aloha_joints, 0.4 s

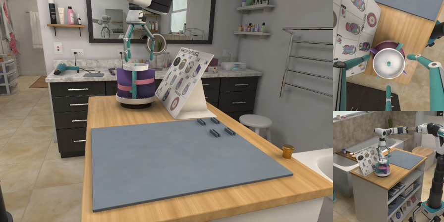R joints 72 52 -60 75 -105 101 99, 599 -343 1097, 1 1 -100, -18 98 1, 126, tips 0 -69 200, 60 35 200, -60 35 200. Torso joints 499. Base. Camera -497 -626 1219, 94 11 -32, 13 -99 3
[1.264, 0.901, -1.049, 1.307, -1.829, 1.770, 1.720, 0.72, 0.000, -0.069, 0.200, 0.060, 0.035, 0.200, -0.060, 0.035, 0.200, 0.499, 0.000, 0.000, 0.000]

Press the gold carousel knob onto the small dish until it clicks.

[1.258, 0.930, -1.047, 1.350, -1.833, 1.758, 1.714, 0.70, 0.000, -0.067, 0.200, 0.058, 0.034, 0.200, -0.058, 0.034, 0.200, 0.499, 0.000, 0.000, 0.000]
